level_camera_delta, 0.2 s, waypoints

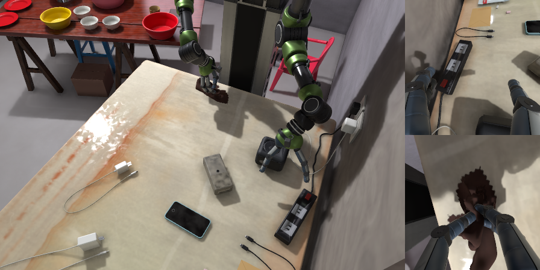R 61 946 1032, 28 94 -21, -60 0 -80, 0, tips 0 -1 144, 12 12 151, -12 19 143. L 287 859 519, -10 72 -69, -90 24 38, 126, tips 0 75 145, 12 -74 147, -12 -74 147. Base. Camera 1752, 1 78 62, 100 -1 0

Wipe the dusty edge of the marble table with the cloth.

R568500478501500500499t500525483i500465482m500494499 L499500499500500500500 B500500500
